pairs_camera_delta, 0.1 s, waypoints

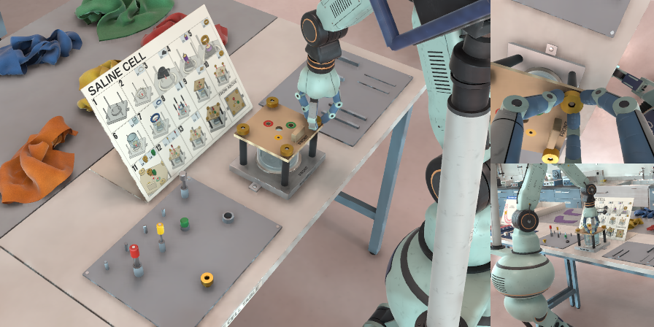R 163 -103 1484, 1 71 70, 67 52 -53, 23, tips 0 -20 146, 16 10 146, -16 11 146. Base. Camera 1100, -1 -71 -70

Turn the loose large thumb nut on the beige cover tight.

position x=-2 y=-1 z=+1 rotation rx=+0.0 ry=-6.2 rz=-6.2 grip=+1 thumb thumb_x=+0 thumb_y=-2 thumb_z=+0 index index_x=+2 index_y=+1 index_z=+0 middle middle_x=-2 middle_y=+2 middle_z=+0 | base forward=+0 left=+0 turn_left=+0.0
